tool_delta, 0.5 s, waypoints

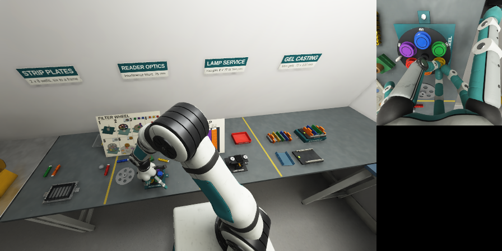R -225 777 328, -1 100 0, -71 0 -70, 5, tips 0 -9 145, 107 -35 135, 7 8 146, -7 8 146, -112 -36 129. Base. Head -8 45. Camera 1687, 0 71 71, 100 0 0

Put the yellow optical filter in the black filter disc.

R500499489500501500505t500493504i503499497m499502501r500502502l500500500 B500500500
